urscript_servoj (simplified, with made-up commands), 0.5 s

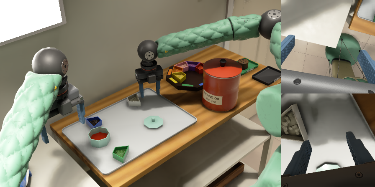R joints 112 38 -113 97 -74 79 -99, 816 -167 68, 0 -1 -100, -44 -90 0, 61. L joints 118 66 -84 117 -65 112 -124, 584 365 319, 0 0 -100, 0 -100 0, 110. Torso joints 497. Camera -181 707 982, 64 -52 -57, -66 -75 -5
right: servoj([1.9604, 0.6611, -1.9683, 1.6996, -1.2968, 1.3864, -1.7341])
right: rq_move(114)
left: servoj([2.0663, 1.1557, -1.4741, 2.0340, -1.1279, 1.9565, -2.1653])
left: rq_move(0)
set_torso([0.497])

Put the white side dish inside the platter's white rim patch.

right: servoj([1.9219, 0.5358, -1.9509, 1.5266, -1.2661, 1.3883, -1.7667])
